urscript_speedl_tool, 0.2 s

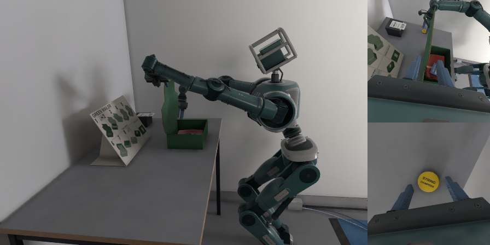R -62 569 1932, -18 98 -5, -32 -1 95, 74. L -122 241 1428, 16 57 80, 98 0 -20, 36. Base. Camera 600, -2 30 95, 100 5 0

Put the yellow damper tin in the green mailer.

speedl(in_tool([-0.001, -0.001, 0.030, 0.00, 0.00, 0.00]), a=5) # right
rq_move(83) # right
speedl(in_tool([0.000, 0.000, 0.000, 0.00, 0.00, 0.00]), a=5) # left
rq_move(171) # left
set_base([0.000, 0.000, 0.00])
